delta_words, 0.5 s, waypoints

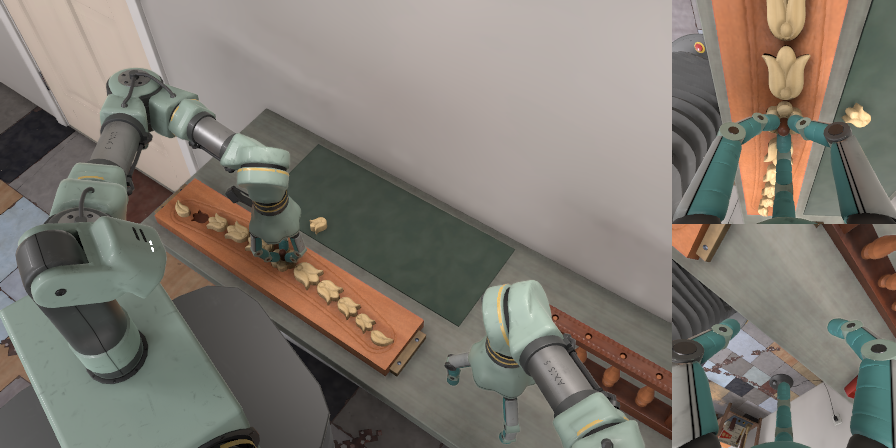R 163 1006 407, 0 100 0, 92 0 -40, 109, tips 0 -62 146, 54 31 147, -54 31 147. L -175 1083 721, 0 100 0, 6 0 100, 12, tips 0 14 146, 13 -7 146, -12 -7 146. Base. Camera 1134, -6 81 58, 100 7 0

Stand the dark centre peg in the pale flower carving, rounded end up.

R right 0 open 1t500500500i501500500m500500500 L right 3 up 17 away 4 cw 1 open 8t500506500i504497500m495497500 B500500500
